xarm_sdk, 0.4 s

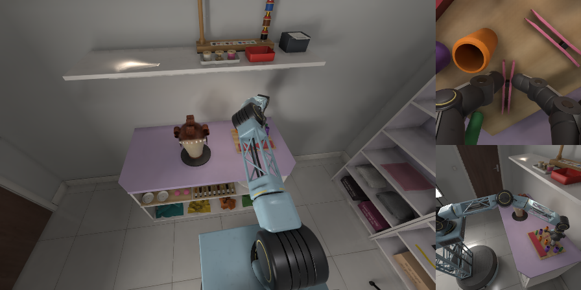R 921 -260 32, -2 -1 -100, 69 72 -2, 9, tips 0 -18 176, 30 112 168, 0 14 177, -30 110 169. Base. Camera 18 191 938, 66 -10 -74, -15 -99 0
arm.set_servo_cartesian([921.0, -259.9, 31.6, -178.7, -0.4, 136.1])
arm.set_gripper_position(48)
arm.move_thumb(0.0, -17.7, 175.5)
arm.move_index(30.3, 111.9, 167.6)
arm.move_middle(0.0, 14.1, 177.4)
arm.move_ring(-30.3, 109.6, 169.1)
base.move(0.0, 0.0, 0.0)

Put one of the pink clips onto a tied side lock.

arm.set_servo_cartesian([921.2, -259.8, 51.9, -178.8, -0.4, 136.1])
arm.set_gripper_position(0)
arm.move_thumb(0.0, -15.7, 175.1)
arm.move_index(30.3, 115.5, 164.8)
arm.move_middle(0.0, 10.5, 176.2)
arm.move_ring(-30.3, 116.1, 164.0)
